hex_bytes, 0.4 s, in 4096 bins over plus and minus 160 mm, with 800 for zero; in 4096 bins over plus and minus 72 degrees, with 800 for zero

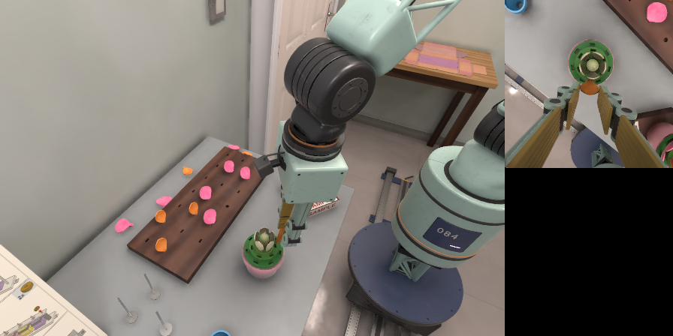R 88 496 342, -3 100 3, -11 -3 99, 33. Camera 636, 2 68 73, 100 -3 0

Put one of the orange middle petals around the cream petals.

7FE805837800800800D15
